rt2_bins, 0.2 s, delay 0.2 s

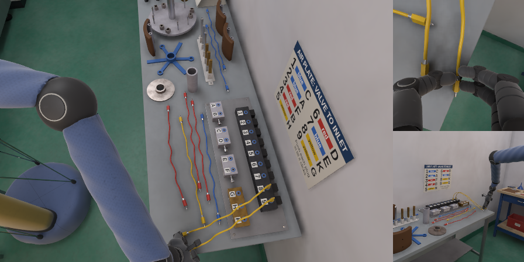R -236 -1068 5, 13 -19 -97, -83 -56 0, 3, tips 0 -15 158, 15 8 159, -15 13 159. Base. Camera -267 -1114 1041, 47 6 -88, 11 -99 -1

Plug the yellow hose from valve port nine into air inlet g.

0 128 128 137 128 128 128 255 128 128 128 128 128 128 128 128 128 128 128 128
